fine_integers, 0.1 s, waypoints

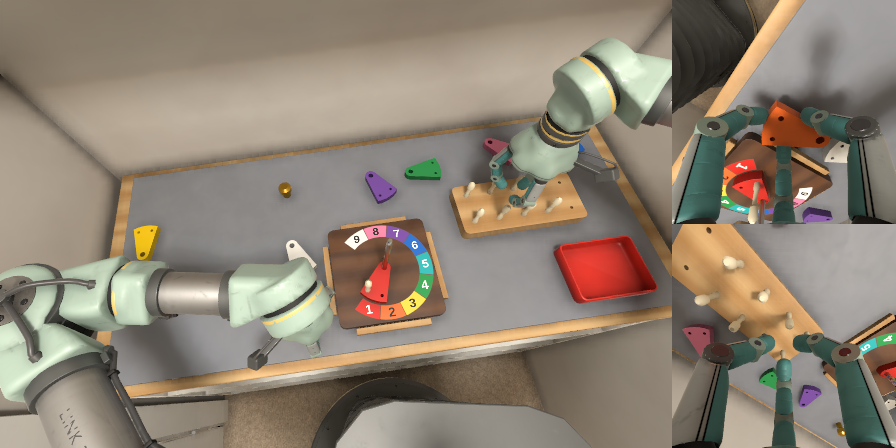R 570 -153 131, 0 0 -100, -45 89 0, 23, tips 0 -20 146, 17 10 146, -17 10 146. L 341 214 53, 5 3 -100, 16 99 4, 41, tips 0 29 146, 24 -13 146, -25 -15 146. Base. Camera 232 127 683, 43 6 -90, 3 -100 -5
57044,-15302,13133,-7288,30553,78,2348,0,-1983,14648,1696,985,14631,-1713,988,14646,34052,21395,5301,2575,30811,590,4099,0,2866,14558,2403,-1294,14587,-2541,-1505,14583,0,0,0

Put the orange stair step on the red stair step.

62878,-24108,11279,-7557,30500,72,2343,0,-1992,14648,1748,969,14656,-1667,970,14669,37652,13012,15576,5919,30381,532,2623,0,1749,14142,886,-569,13969,-958,-472,13982,-12,-57,-2
